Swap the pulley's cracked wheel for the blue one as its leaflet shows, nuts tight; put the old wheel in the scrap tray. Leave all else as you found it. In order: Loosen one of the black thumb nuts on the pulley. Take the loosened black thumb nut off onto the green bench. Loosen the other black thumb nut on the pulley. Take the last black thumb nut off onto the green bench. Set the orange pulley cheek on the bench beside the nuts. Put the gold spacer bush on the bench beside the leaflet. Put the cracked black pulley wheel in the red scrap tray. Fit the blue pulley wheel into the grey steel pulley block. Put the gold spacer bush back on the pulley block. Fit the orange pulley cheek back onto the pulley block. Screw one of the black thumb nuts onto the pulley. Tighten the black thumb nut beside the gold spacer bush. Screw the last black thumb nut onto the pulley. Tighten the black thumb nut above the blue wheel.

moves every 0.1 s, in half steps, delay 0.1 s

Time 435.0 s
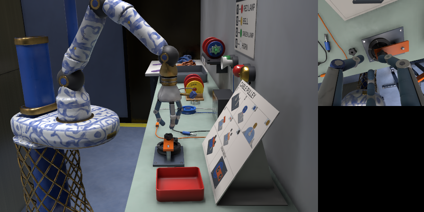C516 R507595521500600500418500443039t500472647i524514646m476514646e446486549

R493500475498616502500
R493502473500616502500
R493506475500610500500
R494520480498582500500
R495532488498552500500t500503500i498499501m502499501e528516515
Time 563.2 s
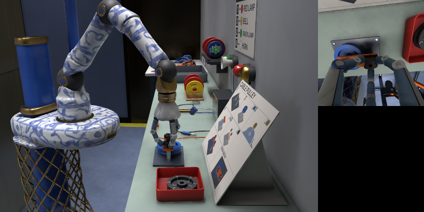C516 R504604496500600499439499421029t500475646i517510647m479512647e455493541

R500500500500564500500t500506498i493496496m510495496
R500500500500580500500t500511496i487493493m516491493
R500500498500580500500t500515494i481491489m519489490
R498498500500552500500t500515494i479492489m519488490
Rt500511495i480497490m516487491
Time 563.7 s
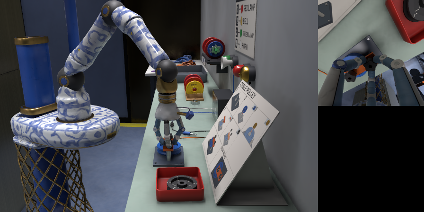C516 R504604496500600499406500467023t500480645i517504645m483512646e458494544

Rt500511495i478498489m517485489
Rt500512495i477498489m518484489
R498498502500504500500i476499488
R498498502500534500500m517483488
R498498502500564500500i476501488
R498498502500580500500
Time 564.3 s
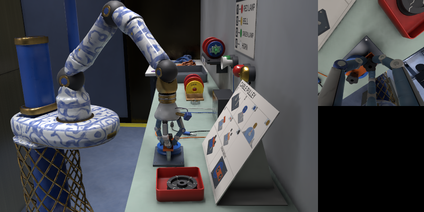C516 R504604496500600499402500480021t500481645i516502645m484513646e459495545

R498498502500578500500i474506489m514479488
R498496502500552500500i473508489m512476488
Rt501510495i472509489m510474489
R498498502500506500500t501510495m509472489
Rt501511495m509471488
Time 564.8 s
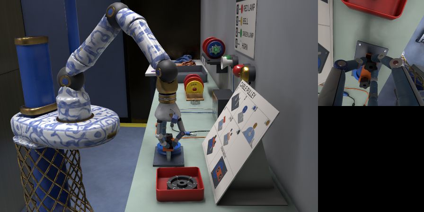C516 R504604496500600499404500529022t500481645i518499644m488517645e461496549

hold
Rt501509496i480506492m509478491
R498496504500500500500t500503499i494501498m504494498
Rt500499500i501500500m500501500
Rt500499500i501501500m499501500
Rt500498500i501503500m497500500
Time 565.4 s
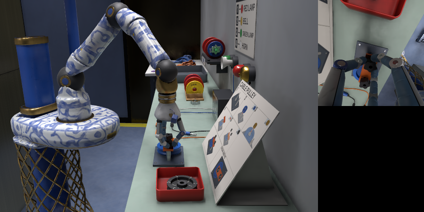C516 R504604496500600499404500529024t500479645i519498644m488518645e461496549

Rt500498500i500503500m497500500
R500496500t500494500i505507500m493501500
R500486500t500492500i508513501m491499501
R500470500500498500500t500494501i509514501m491498501
R496448502500494500500i503511502m493497501
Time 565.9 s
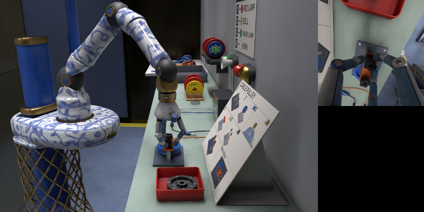C516 R504602496500600499404500530035t500473646i524504645m482518645e461496549

R489430507500484500500t500497501i502506501m494499501
R472424521500456500500t500492501i505506501m491503501
R453430533500428502500t500487500i510507500m487506500
R440444540500410502500t500483500i514509500m484508500
R438456542500406502500t500482500i516510500m483509500
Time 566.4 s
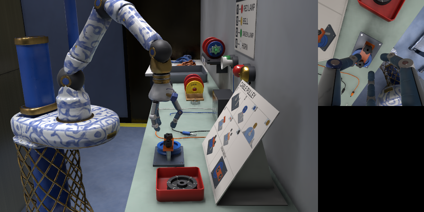C516 R499586500501600499400501500056t500463647i532518647m469518647e448486553

R449470533502424502500t500482500i516510500m483510500
R468482521502450502500t500482500i517510500m483510500
R485492510500476502500t500482500i517510500m483510500
R494496505500492502500t500484500i517510500m484509500
Rt500485500i515509499m485509499
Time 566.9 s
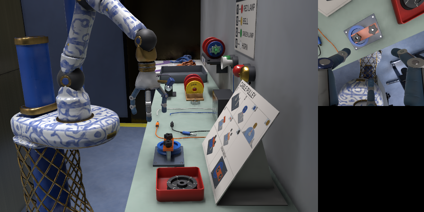C516 R488579507501600499415500447113t500435647i556532647m444532647e433478555

hold
Rt500492499
hold
hold
hold
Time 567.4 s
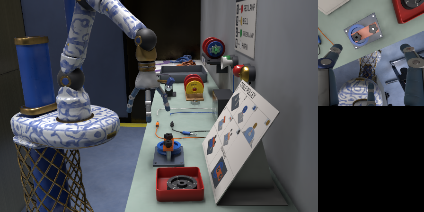C516 R488579507500600499416499446142t500418646i571541646m429541646e433478555

hold
hold
hold
hold
hold
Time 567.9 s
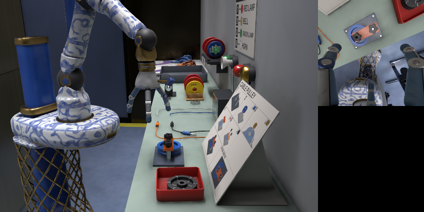C516 R488579507500600499416499446142t500417646i571541646m429541646e433478555

hold
hold
hold
hold
hold
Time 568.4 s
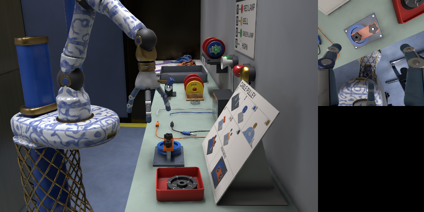C516 R488579507500600499416499446142t500417646i571541646m429541646e433478555

done
